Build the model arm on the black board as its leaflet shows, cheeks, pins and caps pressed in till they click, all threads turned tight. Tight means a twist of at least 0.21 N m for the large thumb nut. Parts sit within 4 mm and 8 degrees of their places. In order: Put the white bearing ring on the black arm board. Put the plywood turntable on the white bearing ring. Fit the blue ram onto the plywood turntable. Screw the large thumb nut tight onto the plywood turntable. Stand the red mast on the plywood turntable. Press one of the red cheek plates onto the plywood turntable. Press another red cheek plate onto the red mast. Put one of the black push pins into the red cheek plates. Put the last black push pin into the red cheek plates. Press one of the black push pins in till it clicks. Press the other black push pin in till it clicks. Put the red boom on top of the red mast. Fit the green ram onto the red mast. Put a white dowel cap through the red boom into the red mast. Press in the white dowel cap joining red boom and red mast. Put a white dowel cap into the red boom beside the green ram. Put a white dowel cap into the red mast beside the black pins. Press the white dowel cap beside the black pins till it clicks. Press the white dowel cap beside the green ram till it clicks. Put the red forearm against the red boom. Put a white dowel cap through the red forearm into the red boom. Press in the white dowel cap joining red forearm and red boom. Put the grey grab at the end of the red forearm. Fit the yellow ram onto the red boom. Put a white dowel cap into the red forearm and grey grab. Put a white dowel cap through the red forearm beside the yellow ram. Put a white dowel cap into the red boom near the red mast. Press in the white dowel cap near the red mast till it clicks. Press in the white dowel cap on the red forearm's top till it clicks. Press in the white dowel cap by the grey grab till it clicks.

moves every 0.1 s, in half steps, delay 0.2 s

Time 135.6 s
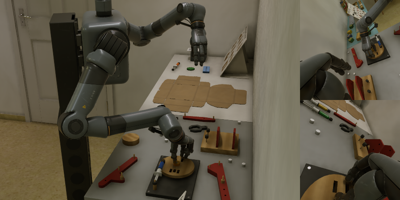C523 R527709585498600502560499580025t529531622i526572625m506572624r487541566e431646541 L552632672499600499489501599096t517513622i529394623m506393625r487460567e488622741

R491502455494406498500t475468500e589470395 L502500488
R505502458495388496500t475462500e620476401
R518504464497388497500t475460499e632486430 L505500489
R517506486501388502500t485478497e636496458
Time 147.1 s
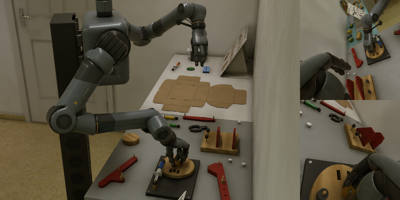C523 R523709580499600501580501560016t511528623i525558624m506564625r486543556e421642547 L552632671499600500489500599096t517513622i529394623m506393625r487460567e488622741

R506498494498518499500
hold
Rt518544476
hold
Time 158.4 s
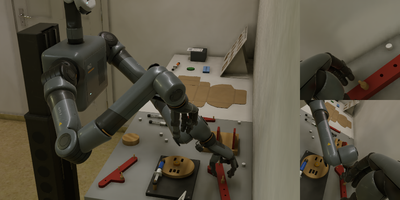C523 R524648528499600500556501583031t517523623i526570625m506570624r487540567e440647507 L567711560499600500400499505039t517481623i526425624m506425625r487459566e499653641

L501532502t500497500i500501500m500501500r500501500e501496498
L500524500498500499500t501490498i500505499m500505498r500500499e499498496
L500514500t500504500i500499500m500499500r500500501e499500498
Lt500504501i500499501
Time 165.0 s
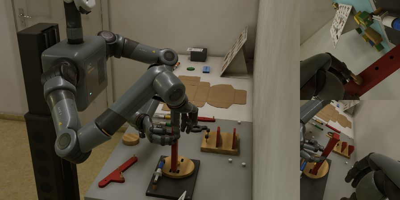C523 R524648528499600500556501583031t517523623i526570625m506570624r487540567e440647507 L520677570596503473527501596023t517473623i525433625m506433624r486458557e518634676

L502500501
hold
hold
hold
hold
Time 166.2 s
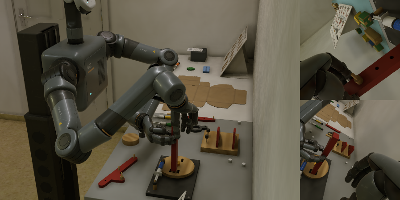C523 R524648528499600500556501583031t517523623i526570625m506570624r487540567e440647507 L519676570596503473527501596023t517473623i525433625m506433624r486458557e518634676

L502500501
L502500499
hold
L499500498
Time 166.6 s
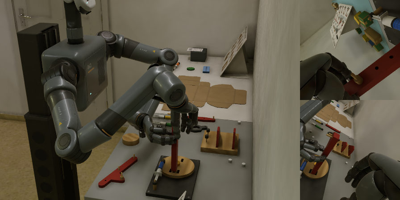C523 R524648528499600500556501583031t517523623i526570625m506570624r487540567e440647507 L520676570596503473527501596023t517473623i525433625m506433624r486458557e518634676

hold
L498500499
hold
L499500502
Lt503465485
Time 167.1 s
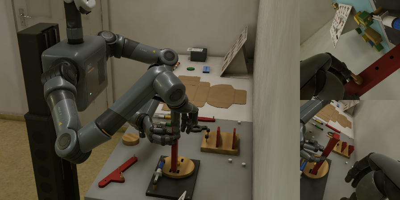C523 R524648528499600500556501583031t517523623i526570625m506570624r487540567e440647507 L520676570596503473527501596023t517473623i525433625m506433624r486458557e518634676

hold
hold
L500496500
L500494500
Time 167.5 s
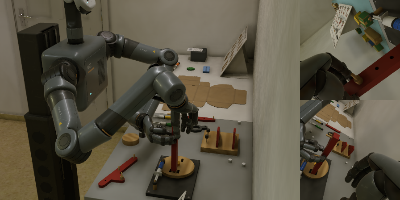C523 R524648528499600500556501583031t517523623i526570625m506570624r487540567e440647507 L520676570596503473527501596023t517472623i525433625m506433624r486458557e518634676

hold
hold
hold
L499498502500502500500
L501498502501502498500
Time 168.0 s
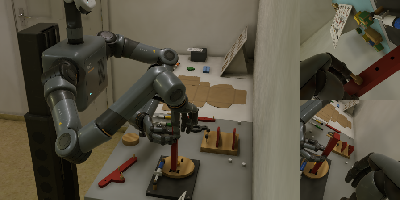C523 R524648528499600500556501583031t517523623i526570625m506570624r487540567e440647507 L520676570596504473527501596023t516472623i525433625m506432624r486458557e518634676

hold
L500500500
hold
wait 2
L500500500
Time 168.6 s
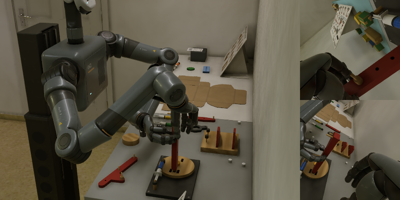C523 R524648528499600500556501583031t517523623i526570625m506570624r487540567e440647507 L520676570596503472528501596023t516472623i525433625m506432625r486458557e519633677

L500502500
L500504500
L498504499
L498504499
L499504502
L499504502
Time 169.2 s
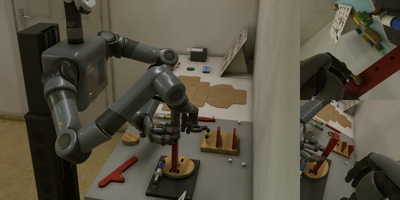C523 R524648528499600500556501583031t517523623i526570625m506570624r487540567e440647507 L520677570596503472528501596023t516472623i525433625m506432625r486458557e518634676

hold
L500500500
hold
Lt505465485
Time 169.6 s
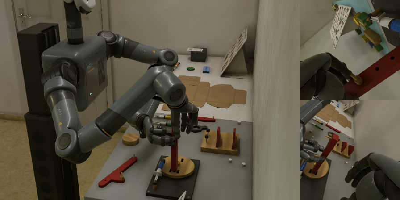C523 R524648528499600500556501583031t517523623i526570625m506570624r487540567e440647507 L520677570596503472528501596023t516472623i525433625m506432625r486458557e518634676

L500500500
L500504500
L500508500
L500508500
L499506502
L499504502500502500500
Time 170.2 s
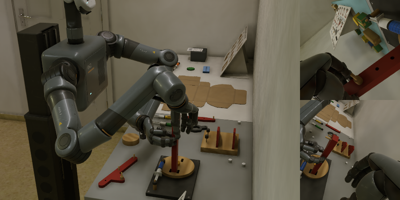C523 R524648528499600500556501583031t517523623i526570625m506570624r487540567e440647507 L520679570596503472528501596023t516472623i525433625m506432624r486458557e518635676

L500504500
L500502500
hold
hold
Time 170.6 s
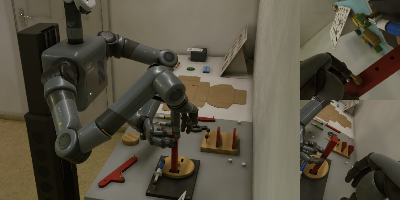C523 R524648528499600500556501583031t517523623i526570625m506570624r487540567e440647507 L520679570596503471529501596023t516472623i525433625m506432625r486458557e518635676

Lt504473490i499516495m500514495
Lt501490498i500506499m500505499
Lt500501500i500499500m500499500
Lt500501500i500499500m500499500
Lt500501500i500498500m500498500
Lt500501500i500498500m500498500
Lt501506500i501495500m500495500r500501501
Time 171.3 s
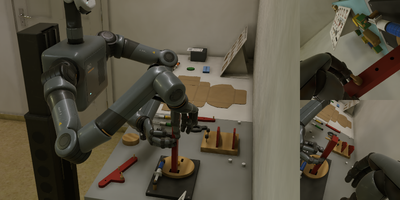C523 R524648528499600500556501583031t517523623i526570625m506570624r487540567e440647507 L520680570596503471529501596029t516476624i526430625m506430625r486458557e518635676

Lm500494500r500501505
Lt501504500m500497500r500502506
Lr500502506
Lm500501499r500501505
hold
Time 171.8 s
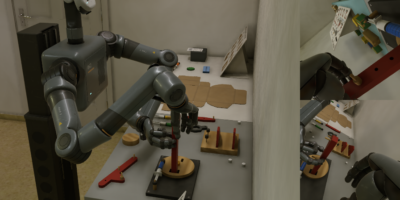C523 R524648528499600500556501583031t517523623i526570625m506570624r487540567e440647507 L520680570596503471529501596039t517481624i526426625m506425625r487459562e518635676

Lm500501500
Li500501499r500500501
hold
hold
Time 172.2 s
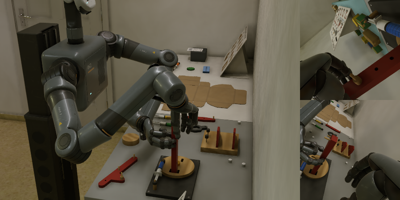C523 R524648528499600500556501583031t517523623i526570625m506570624r487540567e440647507 L520680570596503471529501596038t517481624i526426625m506426625r487460566e518635676

hold
hold
hold
hold
L479500508t500498500i500501500m500503500
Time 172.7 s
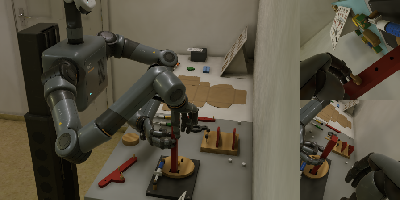C523 R524648528499600500556501583031t517523623i526570625m506570624r487540567e440647507 L520680570596503471529501596038t517481624i526427624m506426625r487460566e518635676

L454500515499500502500t500492500i499506500m500505500e496512499
L429498526494500506500t500490500i499509500m500506500e492522498
L415500537487498515500t500496500i500504500m500506500e488536507
L428506549475496528500t500496500i500504500m500505500e480546525
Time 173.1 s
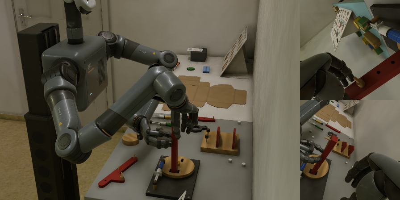C523 R524648528499600500556501583031t517523623i526570625m506570624r487540567e440647507 L513679572596504471529502596030t517476624i526430624m506430625r487460566e517638677

L457508558461490538500t500497499i500501500m500503499e476544545
L501512559458482541500t501485496i499507498m500507497r500499498e479532556
L537512555460476542500t500499500i500501500m500502500r500500501e481518561
L562510549462474543500t501491497i500505499m500506498r500500499e483506562
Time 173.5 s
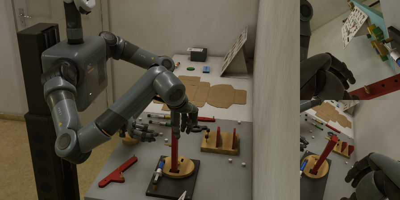C523 R524648528499600500556501583031t517523623i526570625m506570624r487540567e440647507 L500681583594521474520529594019t517470623i525435624m506436624r487460566e513646685

L576506544466472544500t500506502i500498501m500497501r500500501e486494560
L583502542469470545500m500497501e486488559
L588498542471470547500r500500501e486482559
L589496544475472549500e487470561
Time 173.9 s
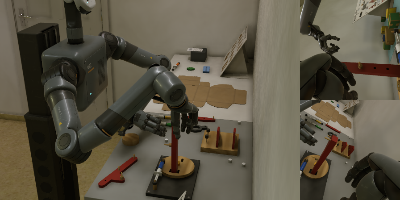C523 R524648528499600500556501583031t517523623i526570625m506570624r487540567e440647507 L512684593589543483491553584008t517464621i525439624m506440623r487460566e510646696

L590494549476474551500e487458563
L592496554473478552500e482446566
L593496558473480552500
L596498563473482552500
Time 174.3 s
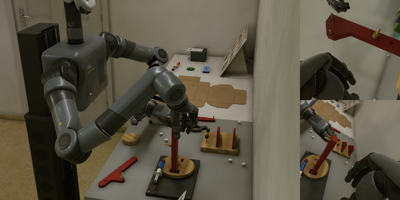C523 R524648528499600500556501583031t517523623i526570625m506570624r487540567e440647507 L531684603569571489452557566017t517470624i525436624m506436625r487460567e507640710

L595502565473484554500
L596510567473486554500e474442544
L596516567471486554500e483446528
L591524566473486554500
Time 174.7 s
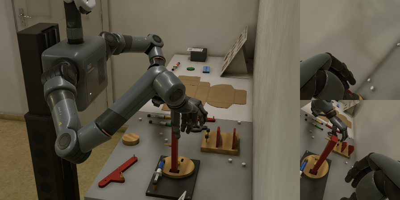C523 R524648528499600500556501583031t517523623i526570625m506570624r487540567e440647507 L554686618532592478419539545017t517470624i525436624m506436625r487460567e500624726

L580534560475484553500
L560536544482486545500
L540532527488488532500
L521518515495492517500
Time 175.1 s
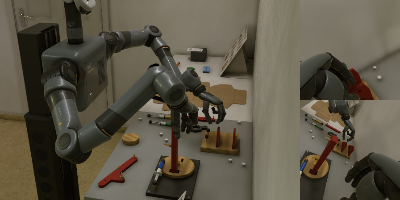C523 R524648528499600500556501583031t517523623i526570625m506570624r487540567e440647507 L572692632498592461405510529017t517470624i525436624m506436625r487460567e502616725

L506508506500496508500
L501502502
hold
hold
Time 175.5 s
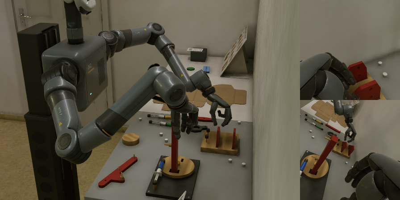C523 R524648528499600500556501583031t517523623i526570625m506570624r487540567e440647507 L575696634488590457403499525017t517470624i525436624m506436625r487460567e504614722

hold
L500516500t500499500i500499500
L499532502t500493499i500502500m500503499r500500499
L499534502t500499500i500501500m500502500r500500501
L500528500t500495499i500502500m500503499r500500499
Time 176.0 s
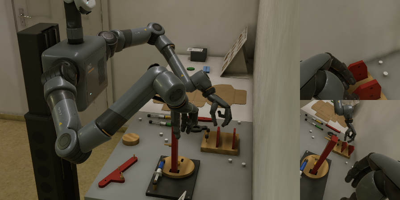C523 R524648528499600500556501583031t517523623i526570625m506570624r487540567e440647507 L575698634488590458403499525017t517469624i525436624m506436625r487460567e504616722

L498516499t500502500m500500501r500500501
hold
hold
hold
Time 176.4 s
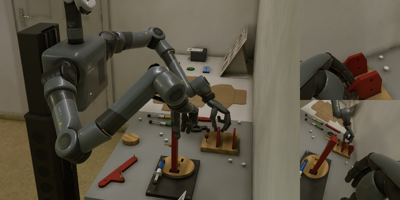C523 R524648528499600500556501583031t517523623i526570625m506570624r487540567e440647507 L575703634488590458403499525012t517466623i525438624m506438624r487460567e504619722

L502500501t500499500i500502500m500504499
L502502501t500497500i500504500m500506499
L500500500
Lt500497500i500504500m500505500
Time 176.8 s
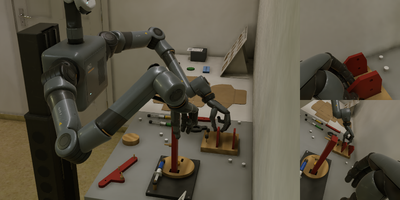C523 R524648528499600500556501583031t517523623i526570625m506570624r487540567e440647507 L575703634488590458403499525010t517467623i525440624m506441624r487460567e504620722

L500498500t500502500i500504500m500499500
L500498500i500504500
Li500505500
Lt501486496i500505498m500507497r500500498
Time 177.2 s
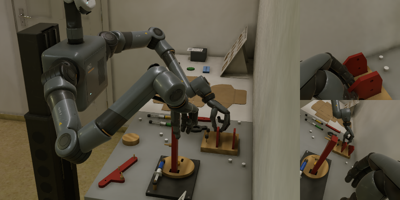C523 R524648528499600500556501583031t517523623i526570625m506570624r487540567e440647507 L575703634488590458403499525008t517468623i524444625m506442624r487460567e504619722

Lt503472489i499510495m500514494r500500497
Lt505463482i499515492m500518491
Lt505466484i499517492m500516492r500500497
Lr500500497
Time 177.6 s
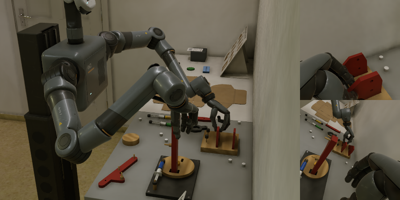C523 R524648528499600500556501583031t517523623i526570625m506570624r487540567e440647507 L575703634488590458403499525003t517464622i524444624m506445624r487460565e504619722

L498496499t505468484r500500497
L500480500m500516491r500500497
L499456498
Re498500499 L494432486500504500500r500500497e502446501
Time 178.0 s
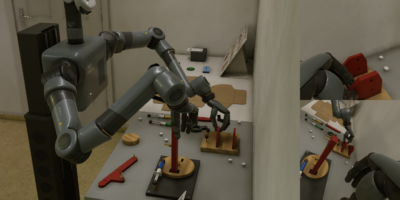C523 R524648528499600500556501583031t517523623i526570625m506570624r487540567e440647507 L575702634488590458403499525003t517464623i524444624m506444624r487460562e504619722

L487418467501506498500e504440493
L470434434499508498500
L451462408497508497500r500499498
L439480400496506499500
